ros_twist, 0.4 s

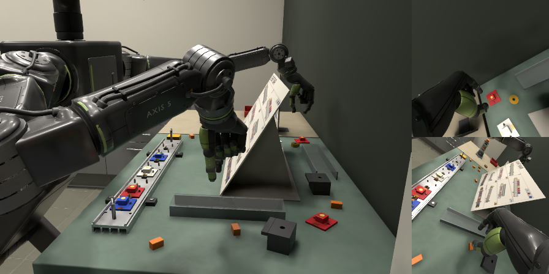R 399 -203 129, 0 -1 -100, 18 98 -1, 15, tips 15 25 124, 15 68 125, 7 43 74, -10 40 66, -21 39 60. L 650 433 126, -9 -2 -100, -99 -12 9, 14, tips 15 -27 125, 15 -68 125, 7 -43 74, -10 -40 66, -22 -39 60. Base. Camera 454 -801 368, -12 95 -28, 99 12 0

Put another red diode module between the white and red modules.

right_twist: {linear: {x: -0.001, y: 0.001, z: 0.001}, angular: {x: 0.00, y: 0.00, z: 0.00}}
right_gripper: {position: 0.015}
right_thumb: {thumb_x: 0.000, thumb_y: 0.000, thumb_z: 0.000}
right_index: {index_x: 0.000, index_y: 0.000, index_z: 0.000}
right_middle: {middle_x: 0.000, middle_y: 0.000, middle_z: 0.000}
right_ring: {ring_x: 0.000, ring_y: 0.000, ring_z: 0.000}
right_little: {little_x: 0.000, little_y: 0.000, little_z: 0.000}
left_twist: {linear: {x: 0.034, y: 0.008, z: -0.170}, angular: {x: -0.02, y: -0.19, z: -0.05}}
left_gripper: {position: 0.014}
left_thumb: {thumb_x: 0.000, thumb_y: 0.000, thumb_z: 0.000}
left_index: {index_x: 0.000, index_y: 0.000, index_z: 0.000}
left_middle: {middle_x: 0.000, middle_y: 0.000, middle_z: 0.000}
left_ring: {ring_x: 0.000, ring_y: 0.000, ring_z: 0.000}
left_little: {little_x: 0.000, little_y: 0.000, little_z: 0.000}
cmd_vel: {linear: {x: 0.000, y: 0.000}, angular: {z: 0.000}}
